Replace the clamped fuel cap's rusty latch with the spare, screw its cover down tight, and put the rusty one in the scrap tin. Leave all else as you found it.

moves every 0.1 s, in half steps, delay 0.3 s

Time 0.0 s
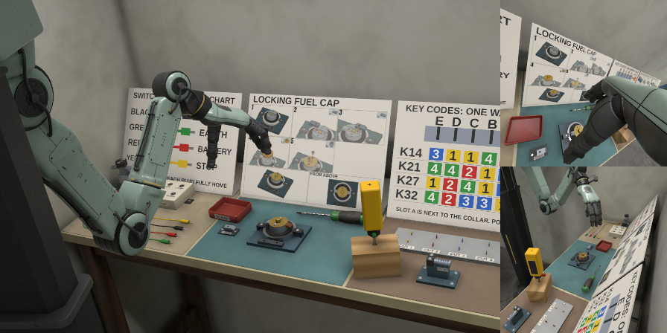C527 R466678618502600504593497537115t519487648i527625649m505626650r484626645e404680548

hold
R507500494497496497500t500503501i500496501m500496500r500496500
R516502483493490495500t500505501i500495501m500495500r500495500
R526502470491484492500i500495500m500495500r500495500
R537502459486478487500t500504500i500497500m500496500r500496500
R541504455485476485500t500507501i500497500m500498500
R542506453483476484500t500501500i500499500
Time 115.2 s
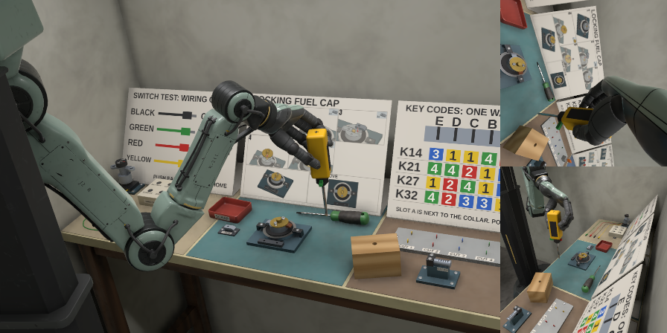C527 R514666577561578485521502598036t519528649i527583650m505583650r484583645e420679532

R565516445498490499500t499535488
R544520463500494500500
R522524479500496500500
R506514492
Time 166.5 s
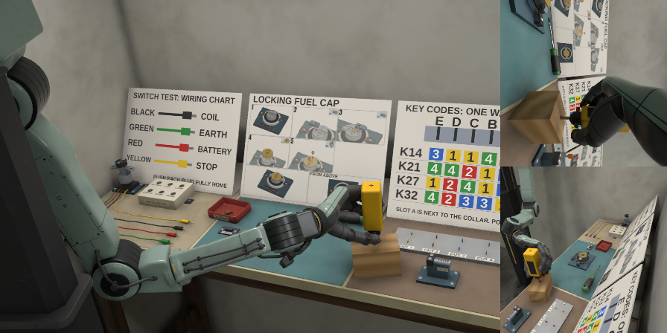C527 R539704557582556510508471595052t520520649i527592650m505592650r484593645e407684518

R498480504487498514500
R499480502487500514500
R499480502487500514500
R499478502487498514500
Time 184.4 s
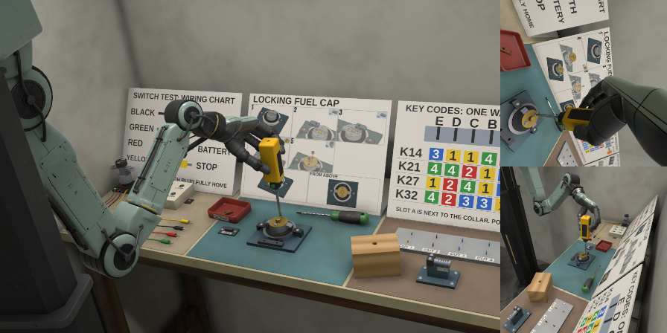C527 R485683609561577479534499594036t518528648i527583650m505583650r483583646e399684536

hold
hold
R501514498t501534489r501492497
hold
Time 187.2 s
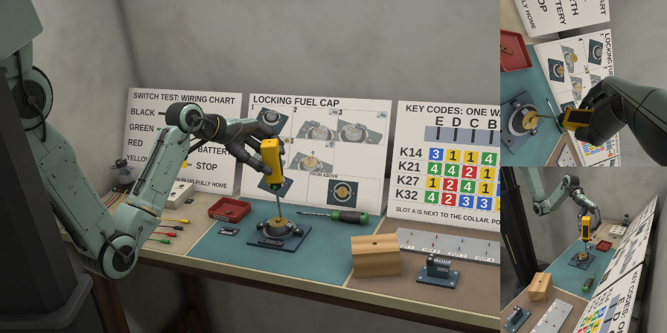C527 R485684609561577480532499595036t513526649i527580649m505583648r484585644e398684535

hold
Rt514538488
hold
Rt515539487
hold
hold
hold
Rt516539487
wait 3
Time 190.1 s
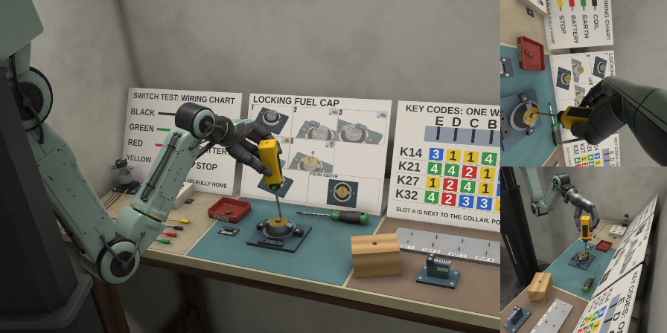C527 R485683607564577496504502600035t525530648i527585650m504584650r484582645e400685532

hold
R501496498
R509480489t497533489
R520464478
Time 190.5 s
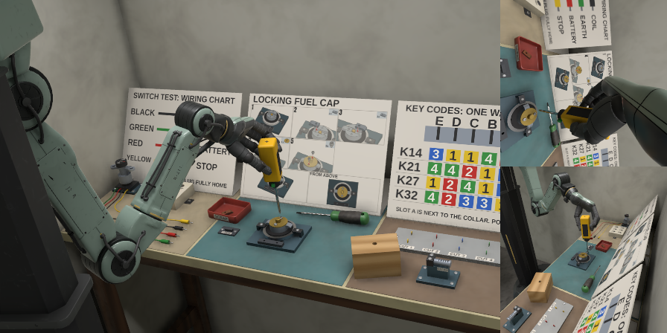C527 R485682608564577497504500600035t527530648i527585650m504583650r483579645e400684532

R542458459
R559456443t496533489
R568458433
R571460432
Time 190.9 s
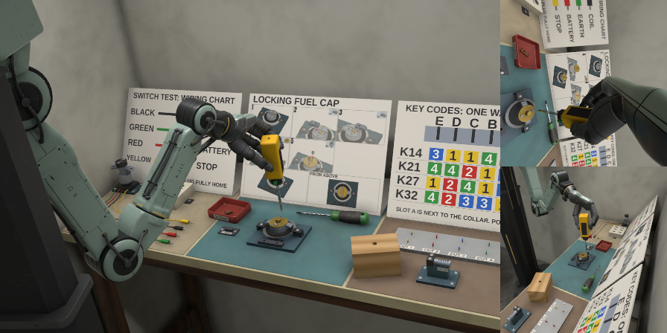C527 R487678606564577497504500600035t526530648i527585650m505583650r484580645e402684533

R571468431
R572476429t496533489
R573488427
R573498427498502499500
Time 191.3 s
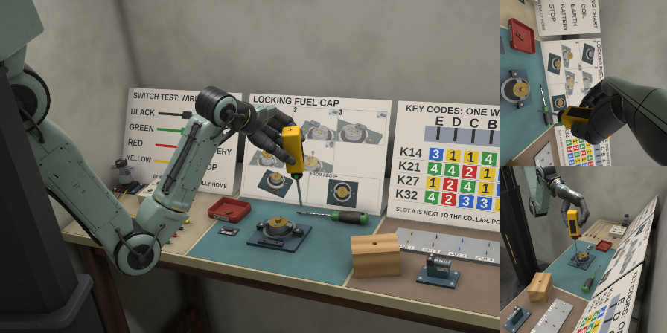C527 R500670594564577498503500600035t524530648i527585650m505583650r484581645e413681533

R575508428
R575512428
R569514430
R563514436t496534488
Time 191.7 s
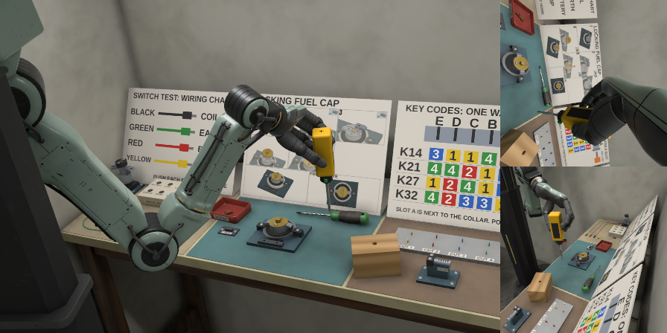C527 R518667576564577497504500600036t523529648i527584650m505583650r484581645e424678529

R543520455
R521524476
R508516492
hold
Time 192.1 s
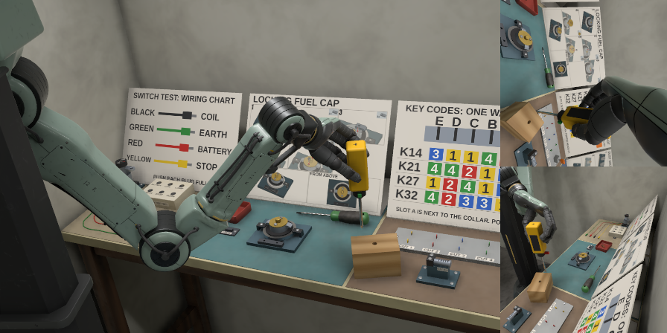C527 R535670561564577497504500600036t522529648i527584650m505583650r484582645e433674523

hold
hold
Rt496533488i499479494m501491497
hold
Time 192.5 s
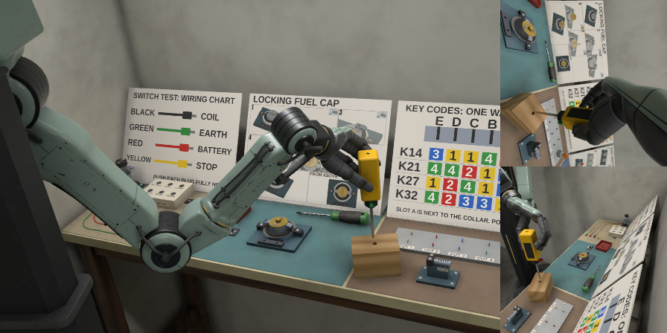C527 R538674558564577497504500600036t521529648i527584650m505584650r484582645e433674522

hold
hold
R496510498501502498500
R496522498500502496500
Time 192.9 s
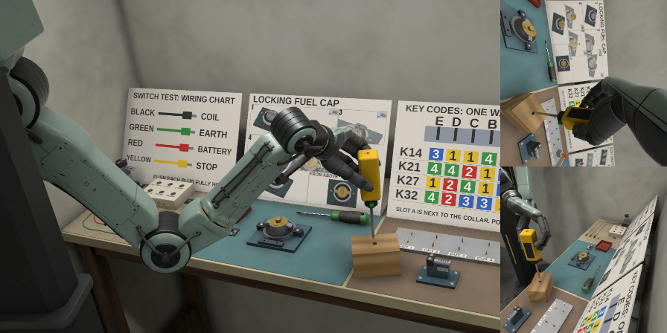C527 R538674558564577497504501600036t520529648i527584650m505584650r484583645e433674522

R498530499
R500534500
R498548499
R498558499
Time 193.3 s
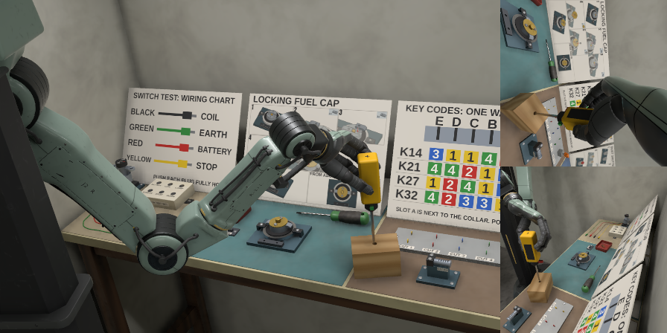C527 R538677558565576496505500600036t519529648i527583650m505584650r484583645e430675522

R498550499
R498536499
R498516499
hold
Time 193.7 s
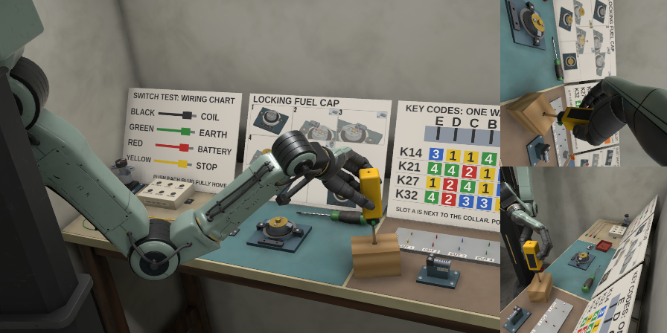C527 R538687558565576496505500600036t519529648i527583650m505584650r484583645e426678521

R498498499
hold
R498500499t498526492i500485496m501493498r501495499
Rt499509498i500495499m500498499r500498500
R500500500t500499500i500501500m500501500r500501500
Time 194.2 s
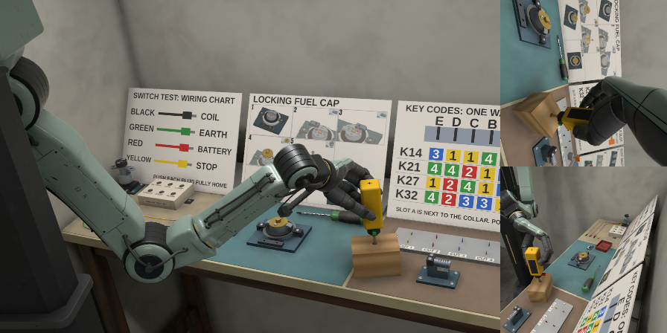C527 R538692558565576496505500600036t519529648i527583650m505584650r484583645e424679521

R500500500
Rt499500500i500501500m500501500r500501500
R498500499t499500500m500501500r500501500
Rt499498500i500503500m500503500r500503500
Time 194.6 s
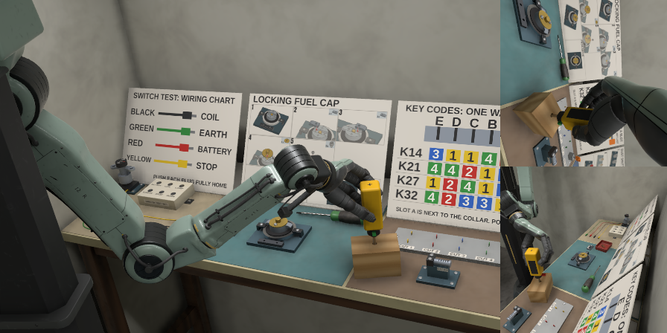C527 R538693558565576496505500600039t520526649i527585650m505585650r484584646e424679521

Rt499494500i500507500m500506500r500507500
R497498501t500491500i500510500m500509500r500509500
R484484502t500490500i500510500m500510500r500511500
R466464503t500490500i500510500m500511500r500511500
R451444503t500490500i500510500m500511500r500511500
R442428503t500490500i500510500m500511500r500511500
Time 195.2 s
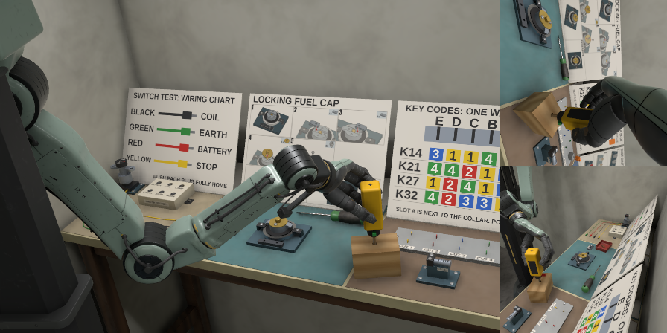C527 R537693558565576496505501600053t519520649i527592650m505592650r484591646e423679521

R437424505t500489500i500511500m500511500r500510500
R439428504t500489500i500511500m500511500r500510500
R453444504i500507500m500507500r500507500
R468460504i500502500
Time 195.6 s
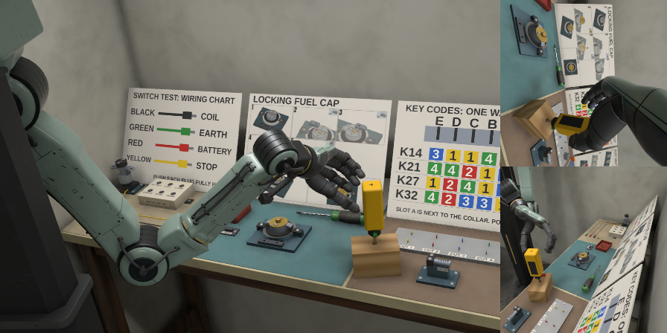C527 R528681558566575496505500600079t519508649i527606650m505606650r484605646e420680521

R484480502
R496494500
hold
hold
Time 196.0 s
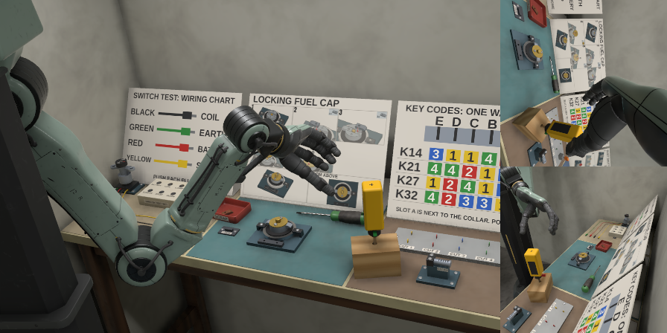C527 R517668559566575496505500600100t519497649i527616650m505616650r483616646e419680522

hold
hold
hold
hold
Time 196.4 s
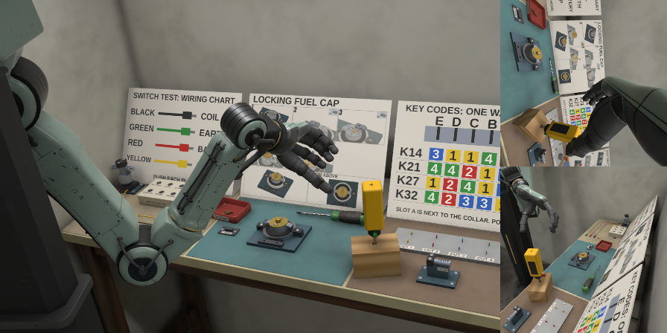C527 R516668559565576496505501600100t519497649i527615650m505616650r483616646e420680522

hold
hold
hold
hold
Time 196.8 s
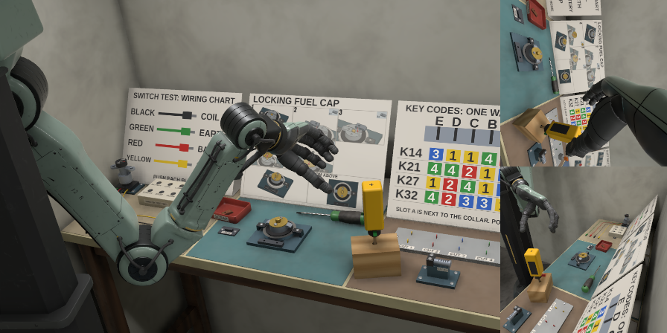C527 R516668559565576496505501600100t519497649i527615650m505616650r483616646e420680522

hold
hold
hold
hold
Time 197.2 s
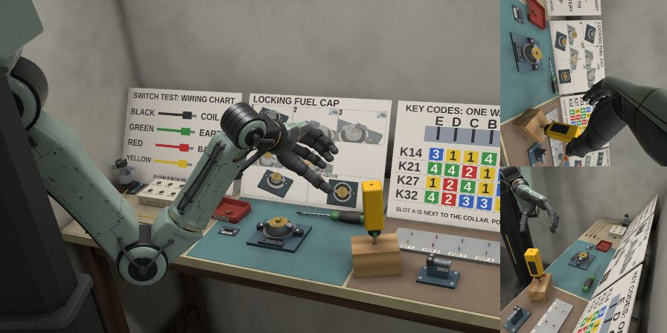C527 R516668559565576496505501600100t519497649i527615650m505616650r483616646e420680522

done
